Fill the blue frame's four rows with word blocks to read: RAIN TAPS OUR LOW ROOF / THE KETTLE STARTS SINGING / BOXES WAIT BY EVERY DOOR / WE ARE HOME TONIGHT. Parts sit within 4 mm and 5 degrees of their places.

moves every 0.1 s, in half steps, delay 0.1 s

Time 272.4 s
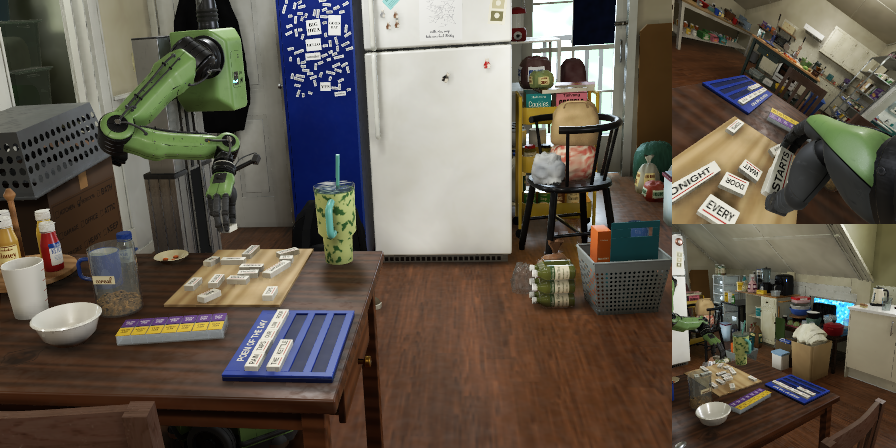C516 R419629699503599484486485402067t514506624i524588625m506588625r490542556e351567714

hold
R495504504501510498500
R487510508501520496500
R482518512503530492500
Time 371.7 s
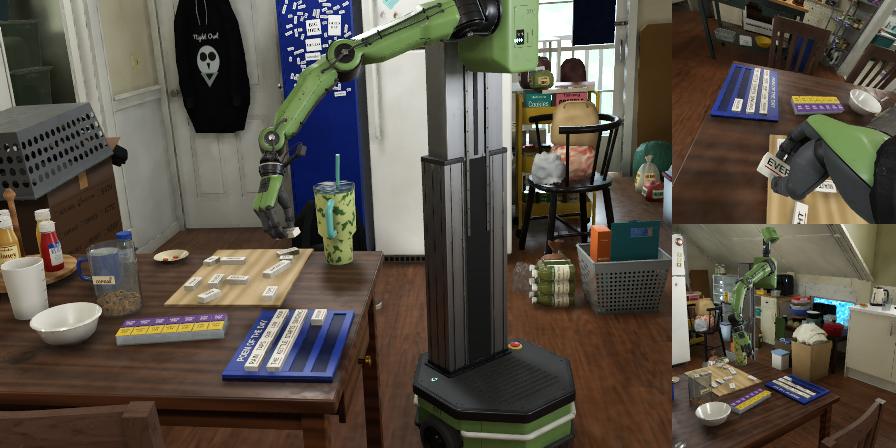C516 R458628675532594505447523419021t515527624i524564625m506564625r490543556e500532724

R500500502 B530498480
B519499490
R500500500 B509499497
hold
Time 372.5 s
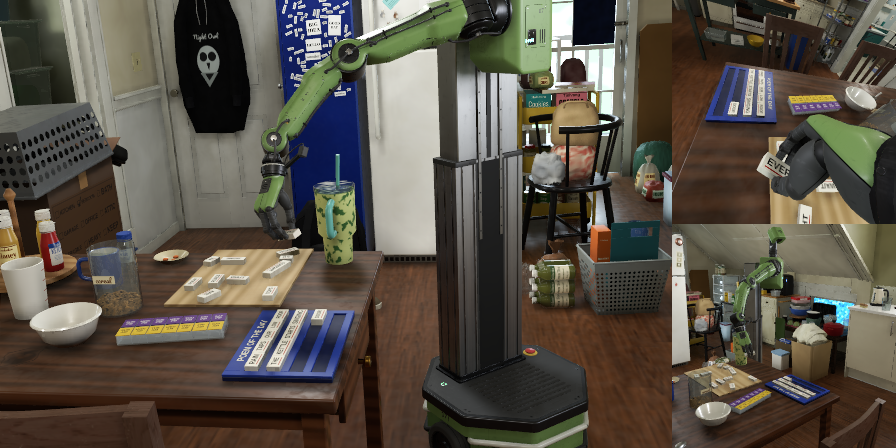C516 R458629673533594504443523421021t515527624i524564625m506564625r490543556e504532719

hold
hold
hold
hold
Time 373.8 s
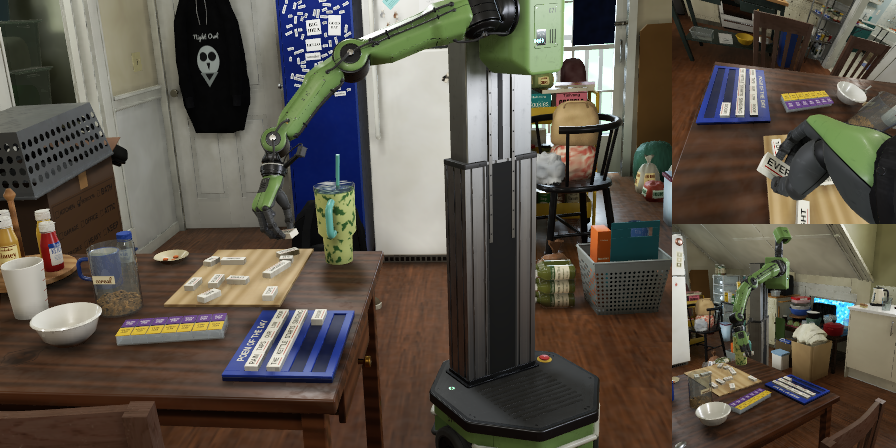C516 R457629674533594501436523427021t515527624i524564625m506564625r490543556e506532715

R499500502 B565498456
B569498452
B572498449
R499500498 B573498448
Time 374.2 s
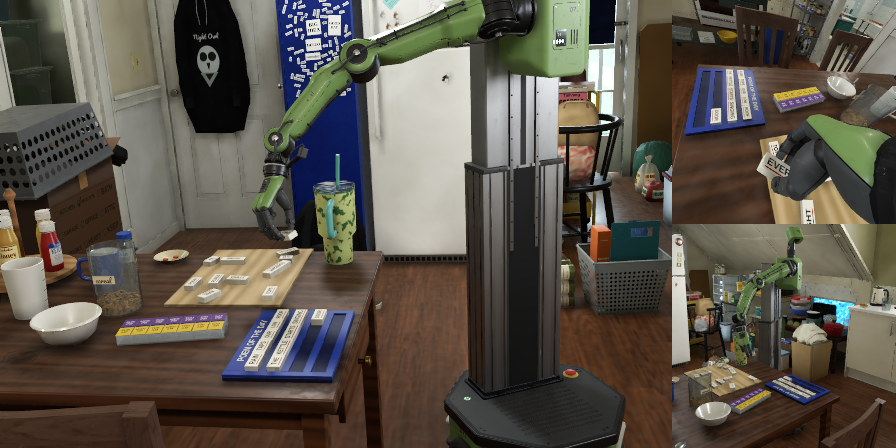C516 R457628671533594496426523437022t515528624i524564626m506564625r490543556e512532703

B572497446
B570497446
B567497450
B564498454
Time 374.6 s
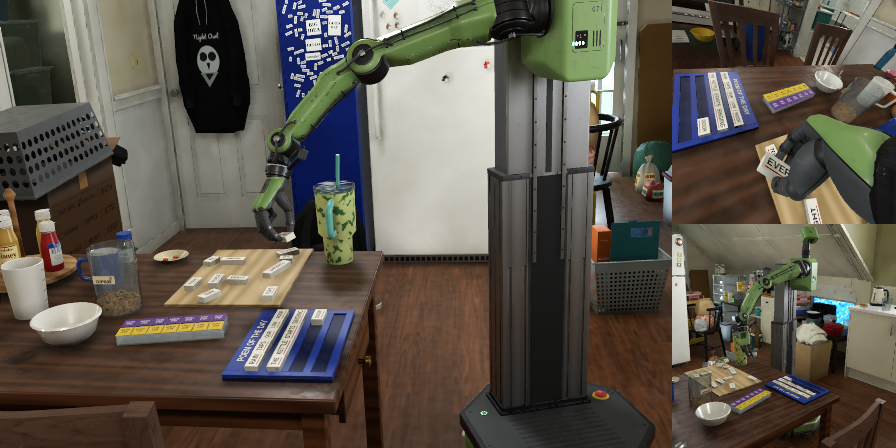C516 R456628669532594492418523447022t515528624i524564626m506564625r490543556e515532695

B558498457
B551498462
B542499467
B533499476
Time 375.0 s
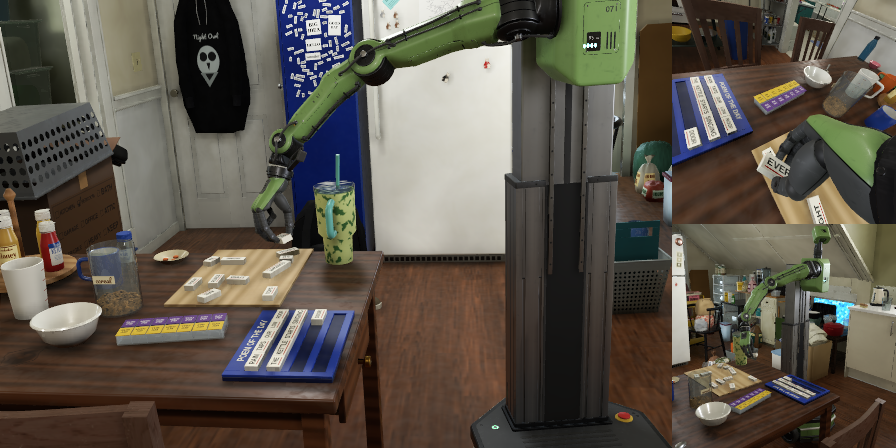C516 R455628667531594488412523458022t515528624i524564626m506564625r490543556e517532686

R500500503 B524500482
R502500499 B514500489
hold
hold
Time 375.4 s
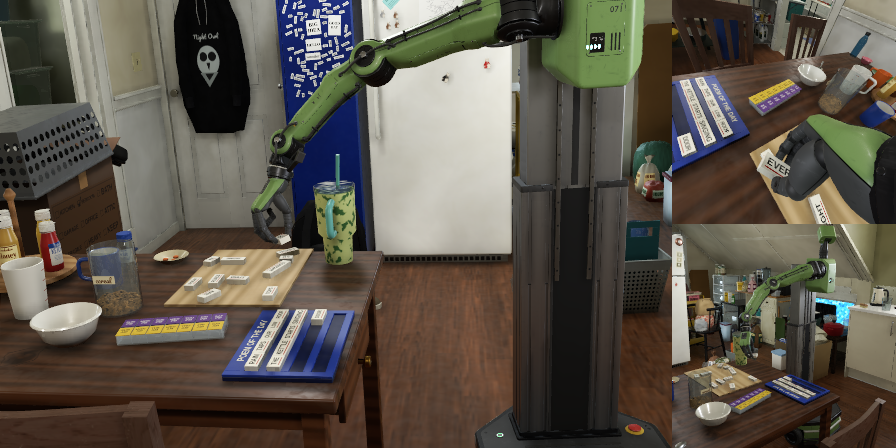C516 R455629665530594486410523462022t515528624i524564626m506564625r490543556e517532681

hold
hold
hold
hold
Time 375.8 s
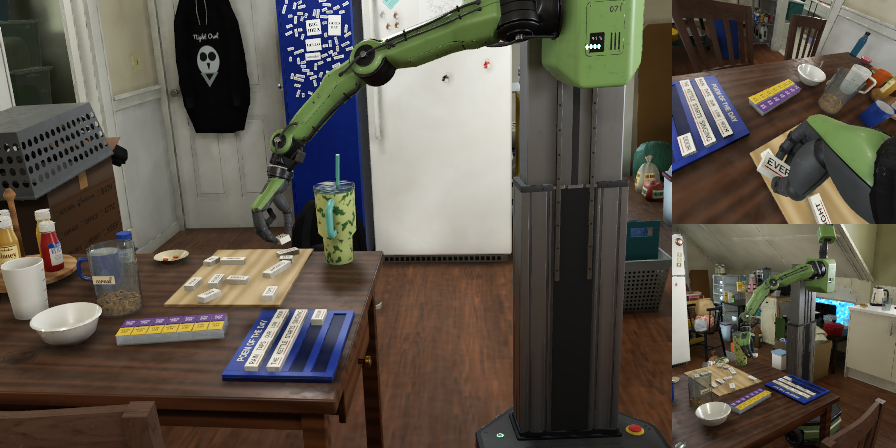C516 R455629666530594486410523462022t515528624i524564626m506564625r490543556e517532681

hold
hold
R497516484499502508500
R493532464499506517500
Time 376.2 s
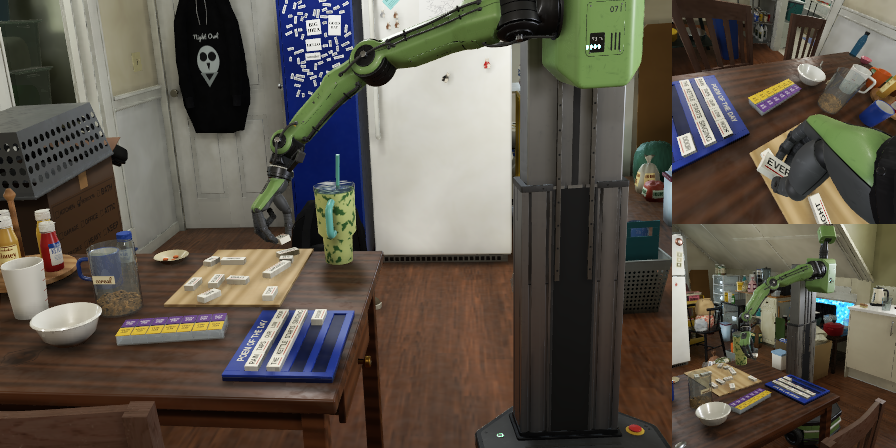C516 R455629666530594486410523463022t515528624i524564626m506564625r490543556e517532681

R492546444498510523500
R491550434498514528500
R496550427499516530500
R499544425501516528500
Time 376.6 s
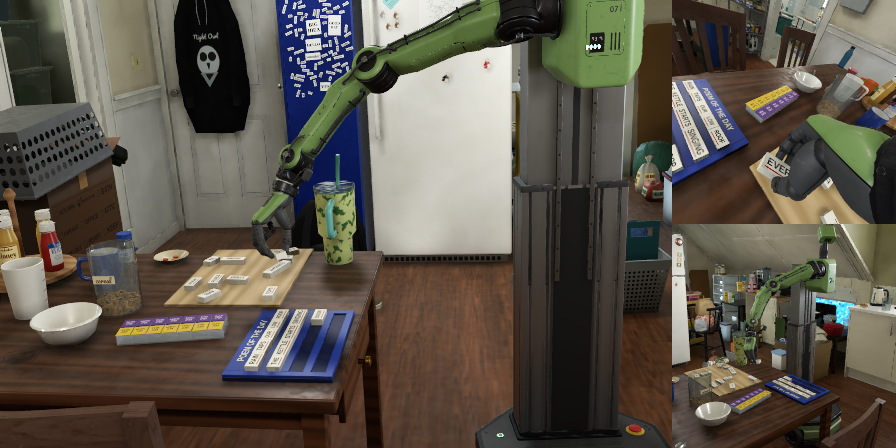C516 R453637656515597483406509468022t515528624i524564626m506564625r490543556e519537681

R503536424501518526500
R506530421504520523500
R513524420504522520500
R519518418504522517500
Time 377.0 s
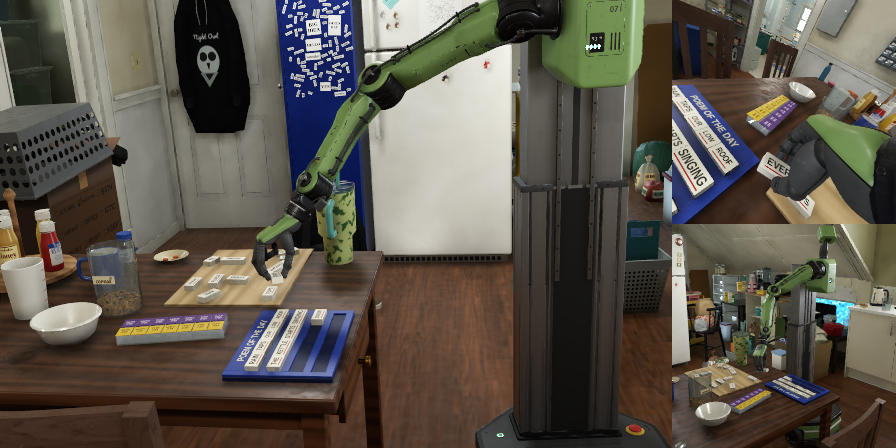C516 R452645641495599484402492480022t515528624i524564626m506564625r490543556e522546678

R525512418507524515500
R532506420509524511500
R541502418509524508500
R546498416511524504500
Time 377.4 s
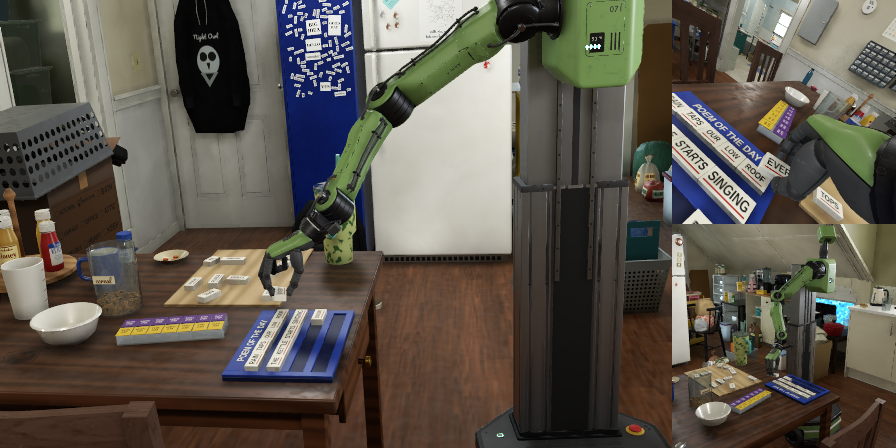C516 R457648624482598490402482496022t515528624i524564626m506564625r490543556e526556672

R556500415512526498500
R560504420512524492500
R552512435509518489500
R539520453505510488500
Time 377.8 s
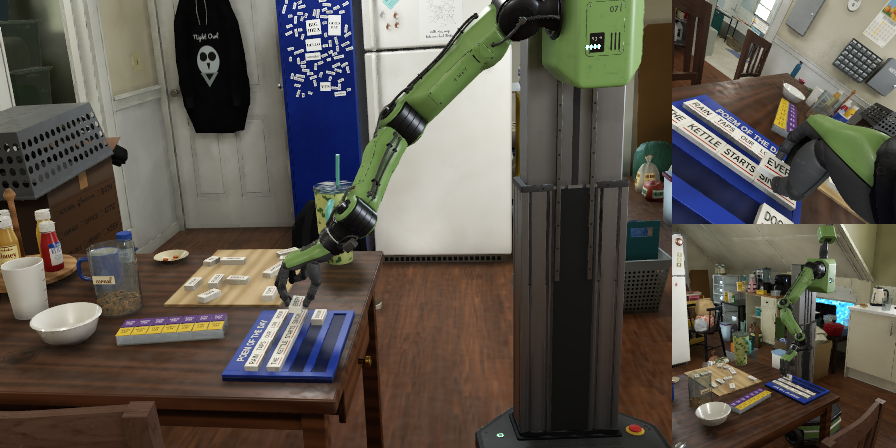C516 R468648608483598501402483512022t515528624i524564626m506564625r490543556e532567660

R525526476502504490500
R515524490499502493500
R506514498
R503506500
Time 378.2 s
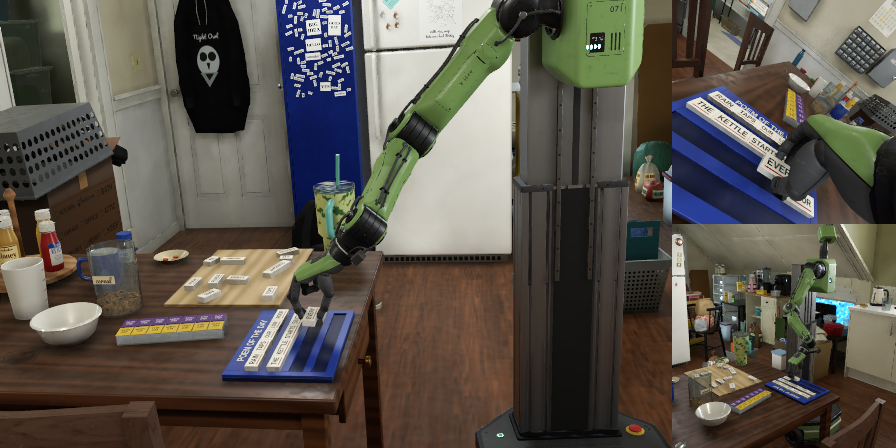C516 R474653601489599504402489516022t515528624i524564626m506564625r490543556e536572652

hold
hold
R500510500497498500500
R497518500495498497500
R498520501
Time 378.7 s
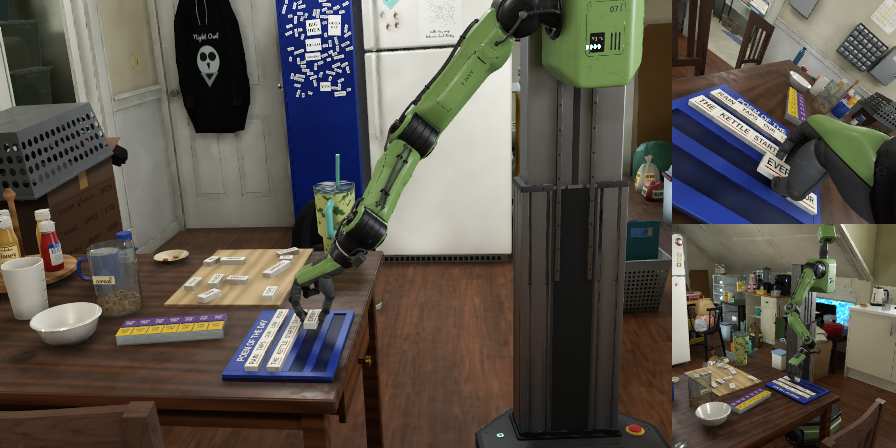C516 R475654601490599503402490516022t515528624i524564626m506564625r490543556e537572652

R499516498497500497500
R500512500
R500506500
hold
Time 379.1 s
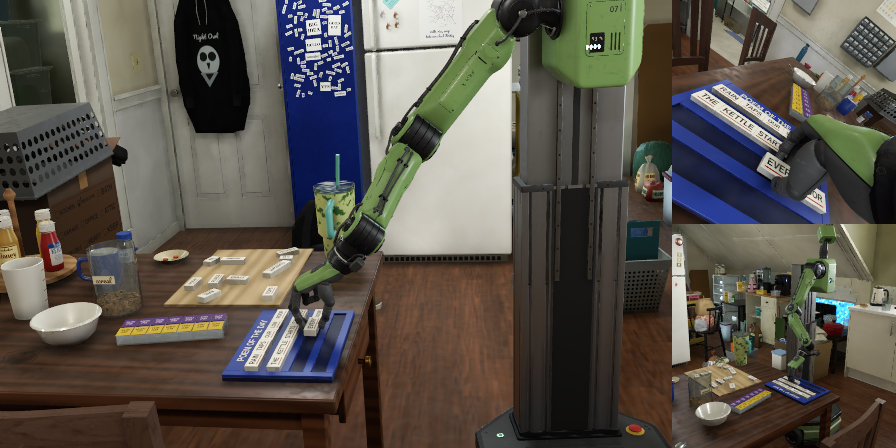C516 R474658601492600501402492516022t515528624i524564626m506564625r490543556e538573650

hold
R503502500
R504502502
R504502502
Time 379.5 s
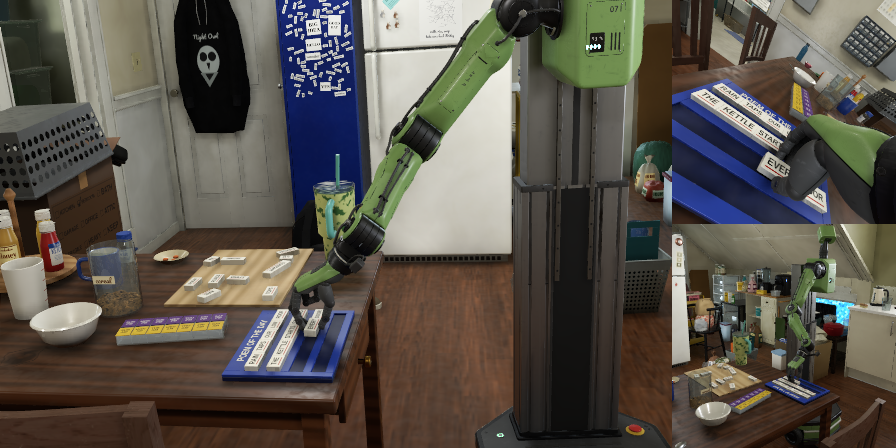C516 R474658601492600501402492516022t515528624i524564626m506564625r490543556e538573650

R503500503
hold
R501502504
Rt501513497i499493498
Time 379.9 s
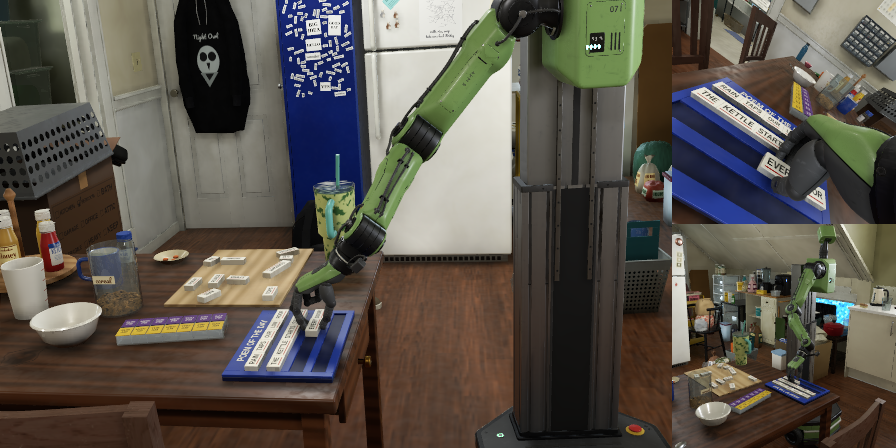C516 R475658601492600501402492516022t515528624i524564626m506564626r490543556e538573650

hold
hold
Rt501509498i499494498m500495498
Rt500503499i500498499m500498499
Rt500499500i500501500m500501500
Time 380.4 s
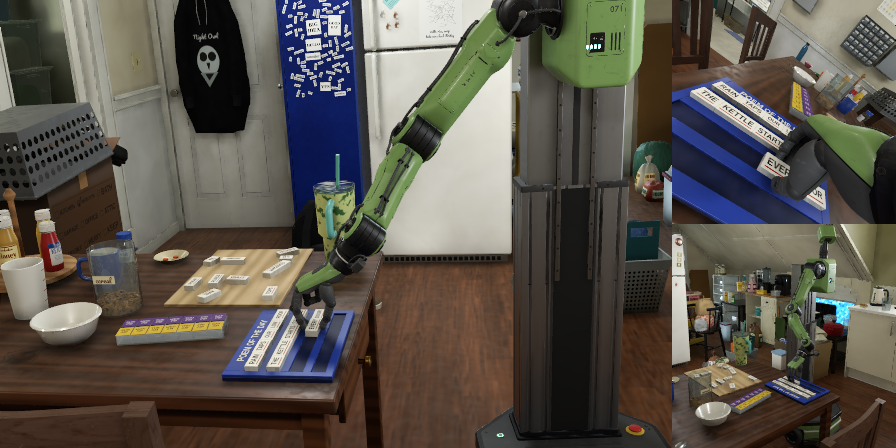C516 R475658602492600501402492516021t516528624i524564626m506564626r490543556e538573650

Rt500498500i500502500m500502500
Rt500496500i500503500m500503500
hold
hold
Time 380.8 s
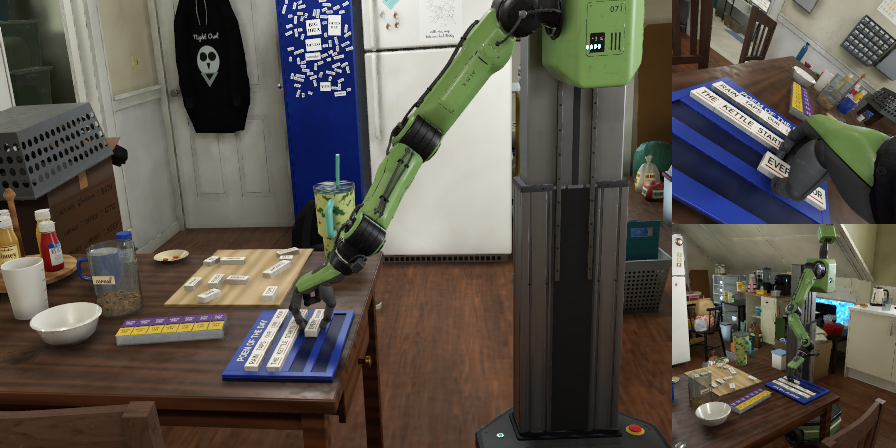C516 R475658602492600501402492516025t516527623i524567626m507567626r490543556e538573650

Rt500496501m500502500
Rt500496501
Rt500495501
hold
Rt500495501
Rm499501500
Rt500495501
R501496502
R501490502t500495501
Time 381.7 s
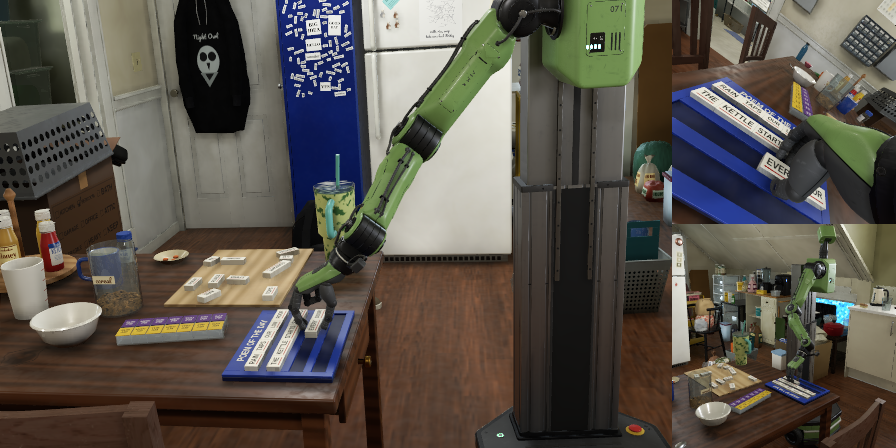C516 R475658602492600501402492516029t516524624i524568626m506568625r490543556e538573650

R500480500501500504500t500496500m501500500
R500468500501500507500t500502500i500502500m501501500r500499504
R500456500501500507500t500504500r500499505
R497450503501498510500i499501500r500499505
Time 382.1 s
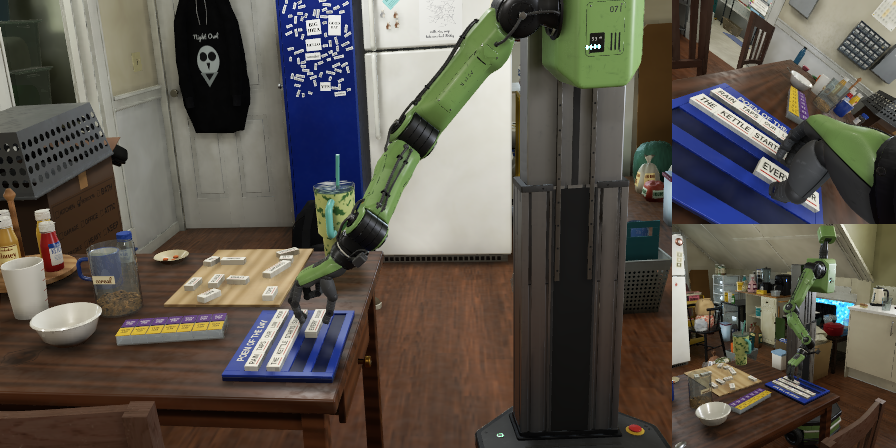C516 R475654602489599501402489516033t516521624i524569626m506569625r490542558e537572653

R476454512499488511500r500499505
R454464523498476513500t499501500r500499505
R444482532495466510500r500499504
R443496535493462504500
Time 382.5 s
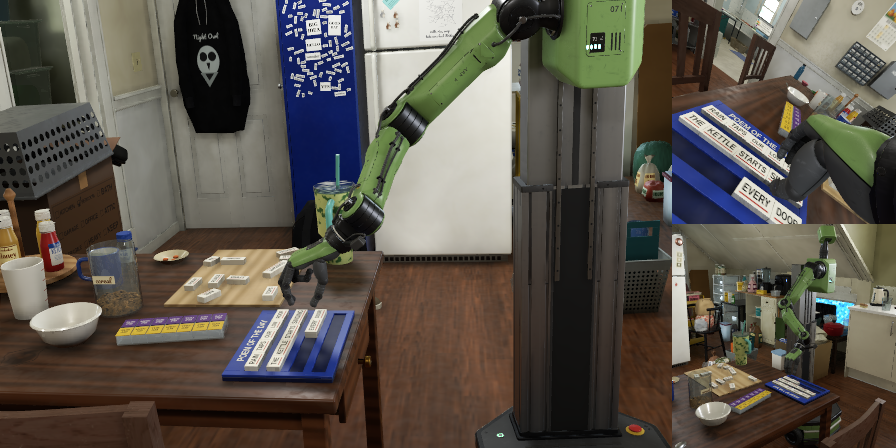C516 R469645605481598499402481505031t515524625i523570626m507570625r490541565e531566661

R449502538493462501500
R454500539493462498500
R462496538495462497500
R467492539496462495500
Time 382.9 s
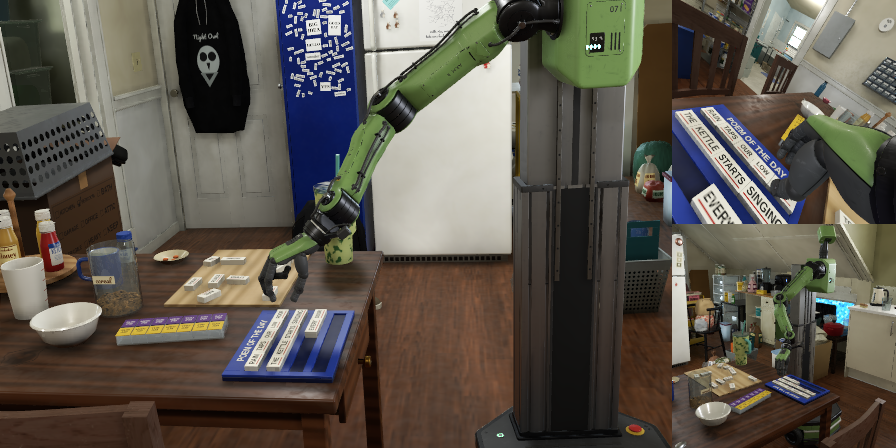C516 R458645612483598489404481479031t515524625i523570626m507570625r490540566e526558668

R474488543495464494500
R480484544496464493500
R484478546497464490500
R491474547497464490500
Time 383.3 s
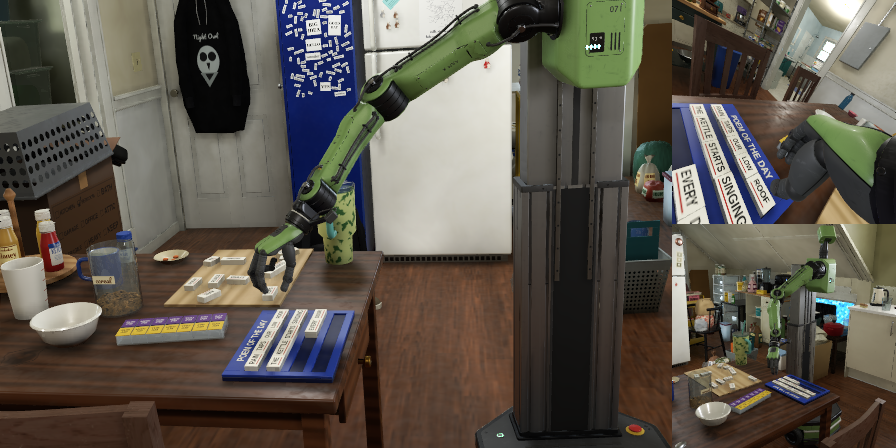C516 R454643621491598483412484456031t515524625i523570626m507570625r490540566e523551672

R495466549498464488500
R502462551498464486500
R507456552498464486500
R510452552498464486500
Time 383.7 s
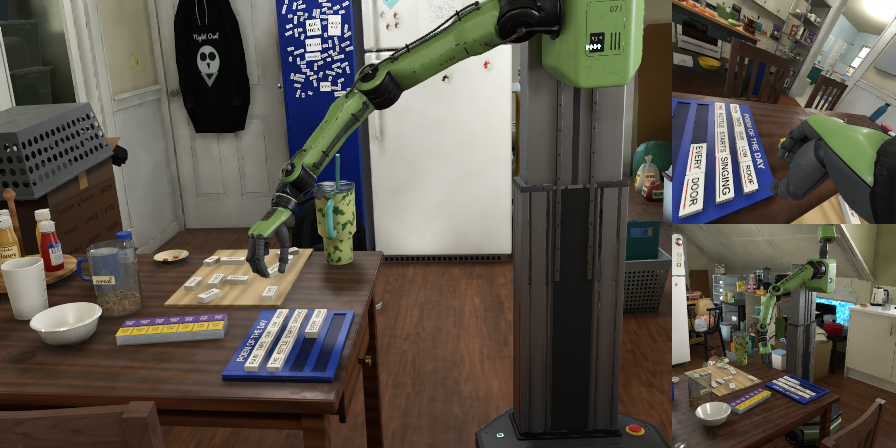C516 R453636631505598481425491435031t515524625i523570626m507570625r490540566e520544674

R516446552499464483500
R519442553499466483500
R519446544500472484500
R517456533500480487500
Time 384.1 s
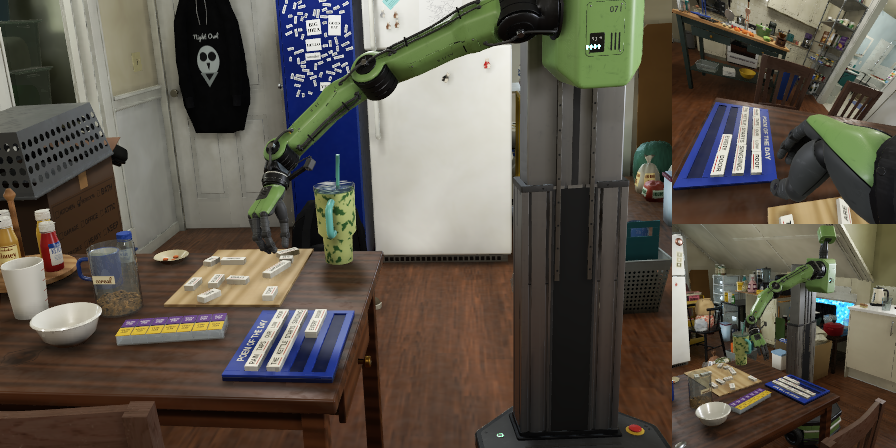C516 R456625642519597483442497418031t515524625i523570626m507570625r490540566e517539675

R511474517501488492500
hold
hold
hold
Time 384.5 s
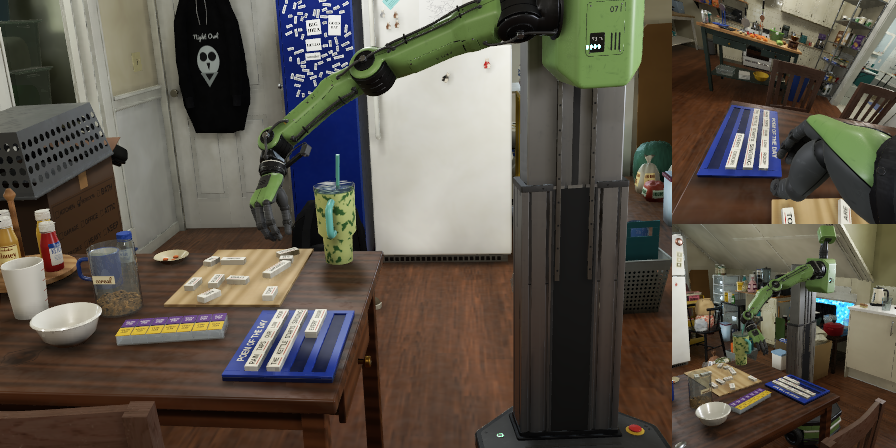C516 R458620645525596485448500414031t515524625i523570626m507570625r490540566e516536675

hold
B494500503
B485500508
B473500516
B463499522
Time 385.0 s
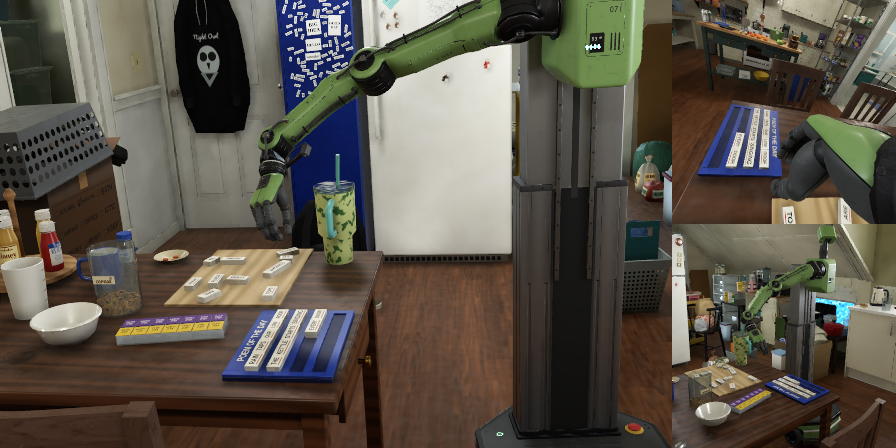C516 R458621646525596486449501414031t515524625i523570626m507570625r490540566e516536676

R501498504 B453499528
B444498532
B438498535
B433497537
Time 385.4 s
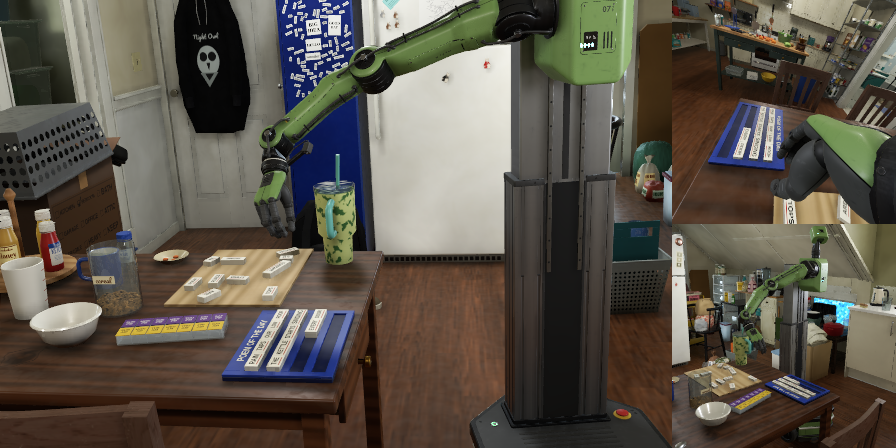C516 R461620651526596487455501411031t515524625i523570626m507570625r490540566e516536686

R501500502 B430497537
B428497538
B429497537
B431498536
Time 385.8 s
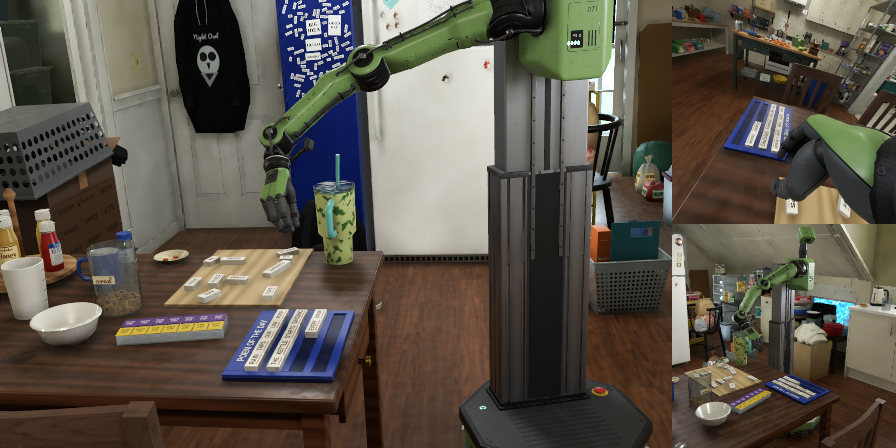C516 R463620660527596490465500406031t515524625i523570626m507570625r490540566e515536701

B435498533
B441498531
B449498528
R501500497 B459499522
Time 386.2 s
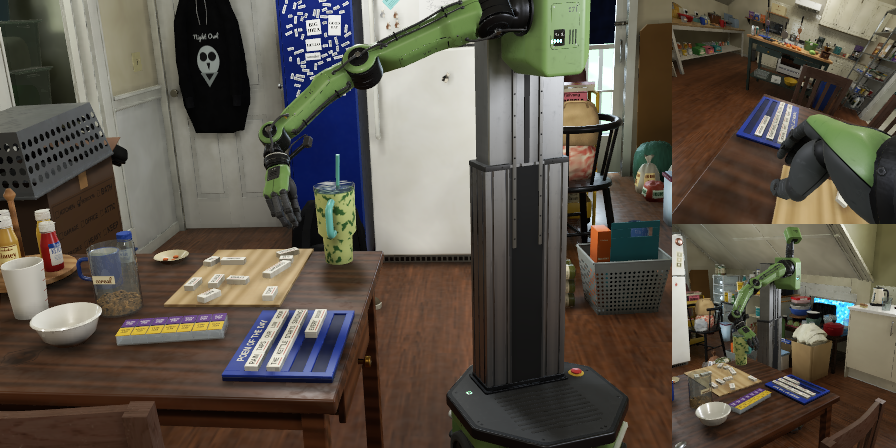C516 R464620670528596493475500403031t515524625i523570626m507570625r490540566e512536715

B469499515
R499500498 B480499510
B490500505
B495500504
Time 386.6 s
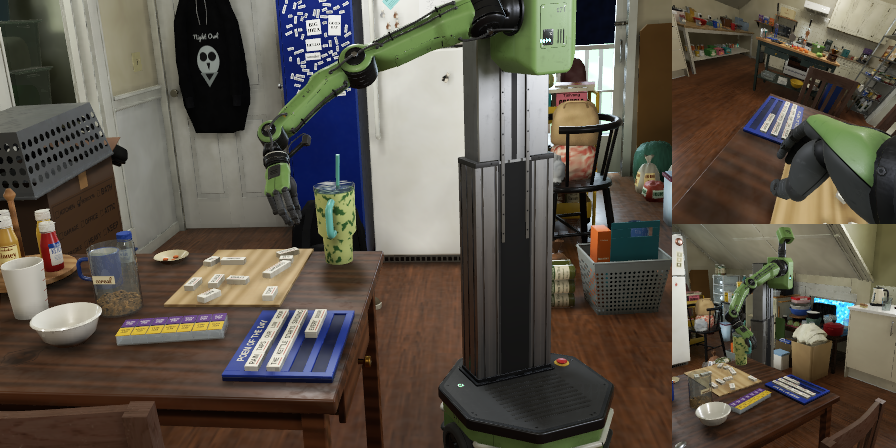C516 R464620675529596494480500402031t515524625i523570626m507570625r490540566e510536722

B492500510
R502500499 B484499519
B475499527
R499498504 B467499534
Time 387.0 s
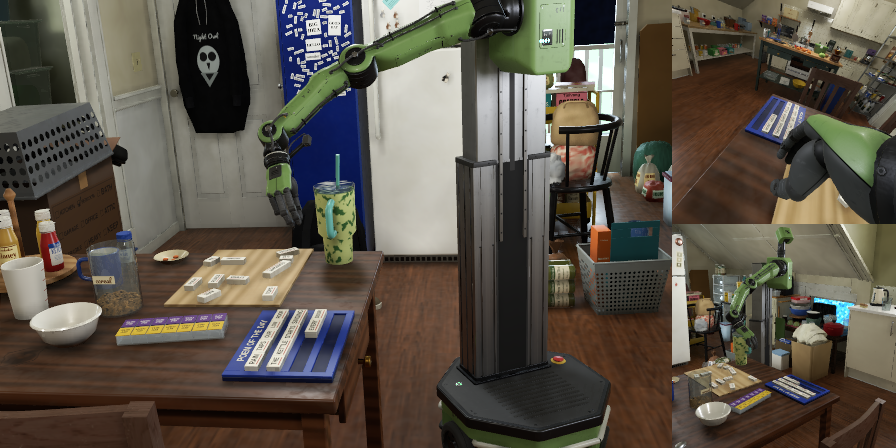C516 R467621673529596496483501401031t515524625i523570626m507570625r490540566e509536723

B460498540
R500500500 B455498549
R501500498 B449497554
B443497560
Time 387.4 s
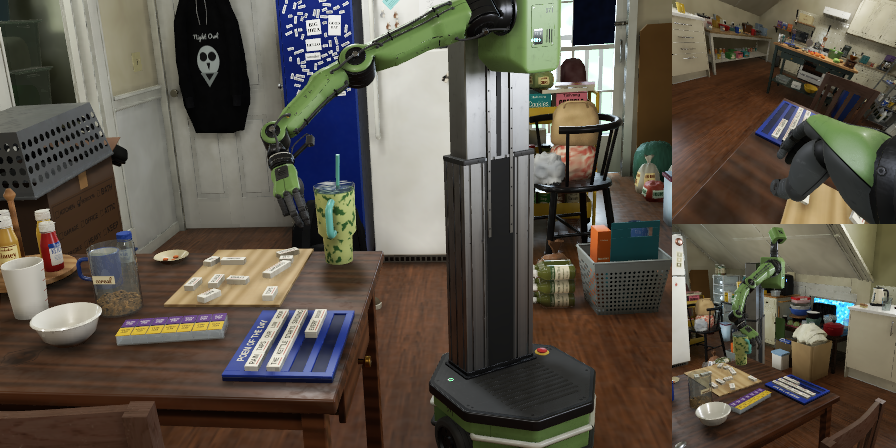C516 R471620670529596499494500400031t515524625i523570626m507570625r490540566e509536724

B438496566
R500500502 B434496570
B431495574
B428495577
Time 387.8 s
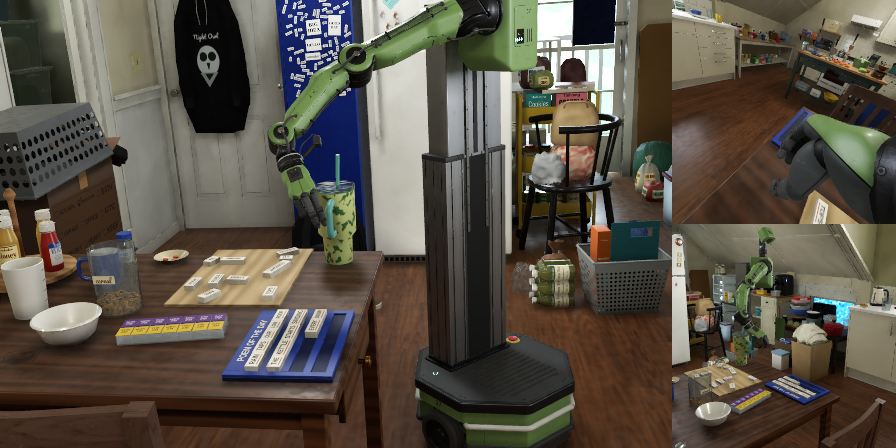C516 R482620666529596505515500401031t515524625i523570626m507570625r490540566e507536726

B426494581
B424494581
B423494582
B423494581
